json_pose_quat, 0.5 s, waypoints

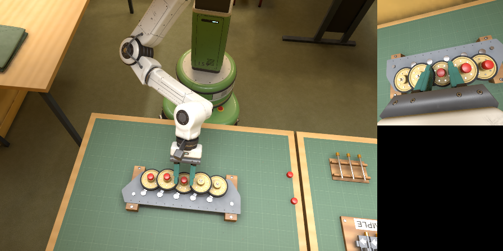R 866 46 95, 62 5 -78, 9 -100 0, 39. Base. Camera 1162 107 949, -50 -9 -86, -20 98 1
{"arm": {"position": [0.866, 0.046, 0.095], "rotation": [0.014, -0.943, -0.040, -0.330], "gripper": 0.039}, "base": [0.000, 0.000, 0.000]}

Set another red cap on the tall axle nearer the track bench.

{"arm": {"position": [0.831, 0.080, 0.116], "rotation": [0.029, -0.940, -0.081, -0.329]}}
